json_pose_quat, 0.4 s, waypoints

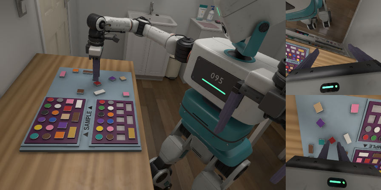R 370 -467 65, 0 1 -100, 50 86 1, 32. L 320 220 264, 0 0 -100, 0 100 0, 128. Base. Camera 690 287 562, -53 -62 -58, -82 55 15
{"right": {"position": [0.370, -0.467, 0.065], "rotation": [0.003, -0.262, -0.965, -0.004], "gripper": 0.032}, "left": {"position": [0.320, 0.220, 0.264], "rotation": [0.000, 0.000, -1.000, 0.001], "gripper": 0.128}, "base": [0.000, 0.000, 0.000]}

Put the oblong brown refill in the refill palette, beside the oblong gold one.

{"right": {"position": [0.366, -0.586, 0.055], "rotation": [-0.001, -0.270, -0.963, 0.001]}, "left": {"rotation": [0.000, 0.000, -1.000, 0.000]}}
